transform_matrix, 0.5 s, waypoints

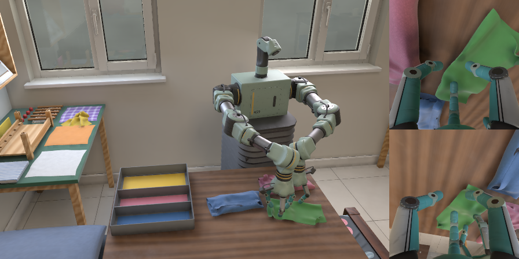R 668 -165 85, 0 0 -100, -94 34 0, 50, tips 0 -33 146, 28 17 147, -28 16 147. L 574 -53 38, 1 0 -100, 75 66 0, 49, tips 0 33 146, 28 -16 147, -28 -16 147. Base. Camera 1580 -696 973, -86 18 -47, 22 98 -2
right matrix: -0.340 -0.940 -0.004 0.668 -0.940 0.340 0.000 -0.165 0.001 0.003 -1.000 0.085; gripper: 0.050; thumb: 0.000 -0.033 0.146; index: 0.028 0.017 0.147; middle: -0.028 0.016 0.147
left matrix: -0.660 0.751 0.008 0.574 0.751 0.660 -0.003 -0.053 -0.008 0.004 -1.000 0.038; gripper: 0.049; thumb: 0.000 0.033 0.146; index: 0.028 -0.016 0.147; middle: -0.028 -0.016 0.147
base: 0.000 0.000 0.000

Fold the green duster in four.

right matrix: -0.330 -0.944 -0.005 0.670 -0.944 0.330 0.002 -0.170 0.000 0.005 -1.000 0.086
left matrix: -0.658 0.753 0.003 0.577 0.753 0.658 -0.002 -0.051 -0.003 0.001 -1.000 0.015; gripper: 0.050
